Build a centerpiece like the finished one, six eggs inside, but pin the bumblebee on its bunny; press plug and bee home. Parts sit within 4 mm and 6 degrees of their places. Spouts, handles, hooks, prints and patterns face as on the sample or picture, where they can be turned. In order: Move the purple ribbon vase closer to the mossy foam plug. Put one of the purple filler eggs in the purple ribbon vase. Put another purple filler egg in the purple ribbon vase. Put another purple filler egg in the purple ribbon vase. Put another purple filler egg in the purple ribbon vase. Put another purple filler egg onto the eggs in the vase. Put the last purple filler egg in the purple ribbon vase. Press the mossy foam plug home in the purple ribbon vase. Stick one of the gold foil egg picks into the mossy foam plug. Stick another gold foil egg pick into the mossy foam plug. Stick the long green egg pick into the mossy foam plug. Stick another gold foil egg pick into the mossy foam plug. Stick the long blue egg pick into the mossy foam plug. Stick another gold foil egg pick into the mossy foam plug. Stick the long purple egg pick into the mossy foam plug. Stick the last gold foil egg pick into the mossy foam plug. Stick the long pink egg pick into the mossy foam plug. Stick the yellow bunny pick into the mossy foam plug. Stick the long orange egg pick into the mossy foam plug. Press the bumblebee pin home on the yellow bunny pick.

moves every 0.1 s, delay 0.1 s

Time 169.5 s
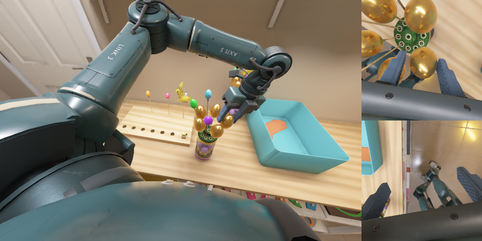C546 R634529249500600500515500401110e614497180 L542579327477597505596522514051e482512337 E537546

L506468505501499499500
L500471513501498498500
L492470522501497497500
L481471530502496497500
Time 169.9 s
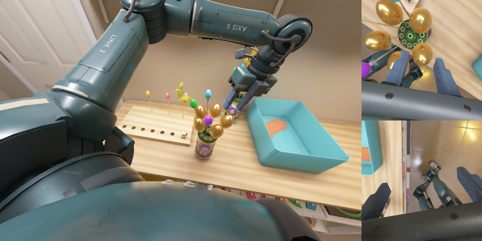C546 R634529249500600500515500401110e614497181 L543565331479598506597520517042e482505335 E537546

L471475535502496498500
L464481536502497498500e461494505
L459487537502497498500e457497505
L458493536501497498500e457504505
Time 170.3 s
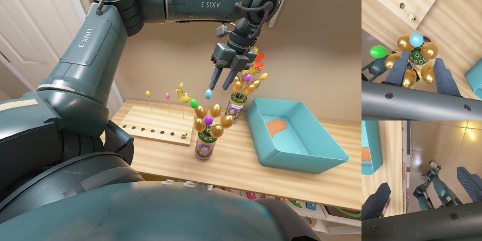C546 R634529249500600500515500401110e614497180 L530555346482598508596515522042e468502337 E537546

L457498535501497498500e457508504
L456503535502498498500e458510502
L456508535502498498500e461512500
L457512535501497498500e464515499
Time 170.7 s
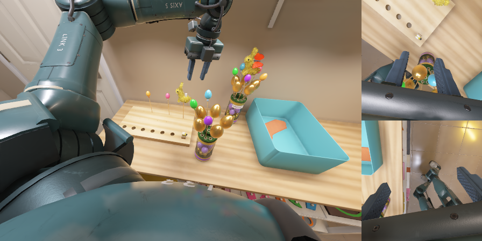C546 R634530249500600500515500401110e614497180 L512555361486599509596511526042e449505339 E537546

L459516535501497498500e468516499
L461521534502497498500
L463526534502497498500
L467531533501498498500
